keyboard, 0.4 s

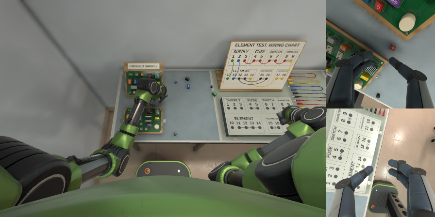R 549 645 206, 42 90 -5, 30 -19 -94, 34, tips 0 -26 145, 12 25 146, -12 25 146. L -36 823 426, -11 99 1, 87 9 49, 36, tips 0 27 145, 12 -25 146, -12 -26 146. Base. Head 0 65. Camera 851, 0 91 42, 100 0 0

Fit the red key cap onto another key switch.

L> d13 f17 w18 k1 q5 l2 x1
